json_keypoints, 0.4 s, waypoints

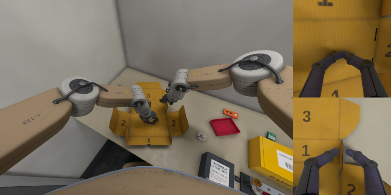R 511 -136 78, 40 0 -92, -1 -100 0, 15, tips 0 -16 146, 0 16 147. L 392 -35 16, 7 -26 -96, -1 -97 26, 0, tips 0 6 146, 0 -4 144. Base. Head 0 52. Camera 92 0 659, 62 0 -79, 0 -100 0
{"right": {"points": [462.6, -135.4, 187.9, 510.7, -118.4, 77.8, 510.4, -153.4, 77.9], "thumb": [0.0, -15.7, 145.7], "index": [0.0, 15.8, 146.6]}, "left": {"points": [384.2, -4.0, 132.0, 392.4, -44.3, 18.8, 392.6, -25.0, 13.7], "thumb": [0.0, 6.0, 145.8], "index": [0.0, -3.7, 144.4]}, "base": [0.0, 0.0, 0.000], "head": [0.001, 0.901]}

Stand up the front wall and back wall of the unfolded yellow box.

{"right": {"points": [471.5, -134.9, 180.3, 519.4, -124.9, 70.3, 519.2, -145.2, 70.2], "thumb": [0.0, -8.8, 145.7], "index": [0.0, 7.3, 146.6]}, "left": {"points": [381.5, -2.8, 124.2, 389.2, -41.9, 10.6, 389.4, -22.1, 5.6], "thumb": [0.0, -20.4, 130.2], "index": [0.0, 29.0, 123.0]}, "base": [-0.1, -0.1, 0.000], "head": [0.007, 0.900]}
